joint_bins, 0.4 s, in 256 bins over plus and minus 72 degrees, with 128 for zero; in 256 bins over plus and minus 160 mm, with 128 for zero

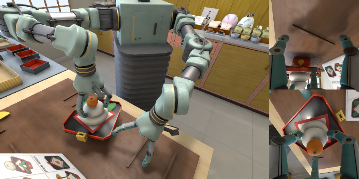R joints 100 56 -99 113 -119 106 -62, 450 -294 141, 0 0 -100, -9 -100 0, 76, tips 0 -44 146, 42 24 146, -37 27 146. L joints 83 -10 -93 38 -99 87 31, 575 -152 60, -12 -36 -93, 97 17 -19, 142, tips 0 82 147, 71 -41 147, -73 -43 146. Torso joints 332. Base. Camera 825 -236 515, -75 20 -63, 22 97 5

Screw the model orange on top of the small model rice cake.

129 128 128 128 129 129 127 138 128 126 128 127 128 128 126 127 128 128 128 128 128 128 128 128 255 128 128 128 128 128 128 130 131 129 128 128 128 128
